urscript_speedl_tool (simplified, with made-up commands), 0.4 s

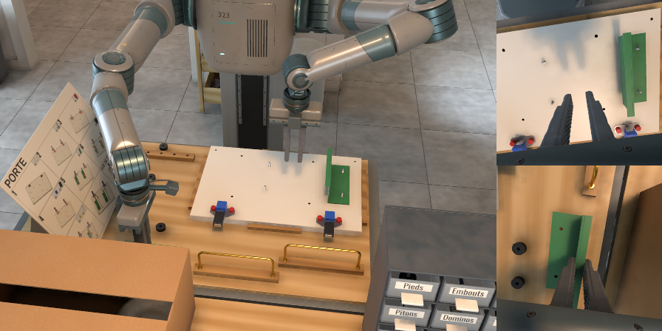R -256 1062 955, 0 100 0, -16 0 -99, 13. L 112 1004 1227, 0 100 0, 99 0 -14, 23. Base. Camera 1935, -1 65 76, 100 1 0

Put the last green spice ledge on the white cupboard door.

right: speedl(in_tool([0.070, -0.168, -0.115, -0.01, 0.00, 0.69]), a=5)
right: rq_move(255)
left: speedl(in_tool([-0.205, 0.097, 0.000, 0.00, 0.00, 0.00]), a=5)
left: rq_move(209)
set_base([0.000, 0.000, 0.000])
